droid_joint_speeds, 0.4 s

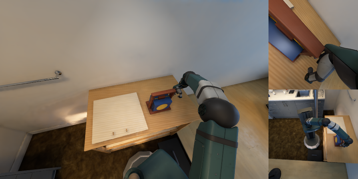R joints -41 52 66 52 -32, 531 409 157, -7 -49 -87, 30 82 -48, 24, tips 17 20 107, 17 74 108, 6 43 74. Torso joints 711. Base. Head 58 52. Camera -20 238 815, 33 52 -79, 85 -53 0

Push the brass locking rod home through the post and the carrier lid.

[0.22, -0.39, 0.50, -0.28, -0.02, 0.70, -0.002, 0.006, 0.001, 0.000, 0.000, 0.000, 0.000, 0.000, 0.000, 0.000, 0.000, 0.000, 0.000, 0.00, 0.00]
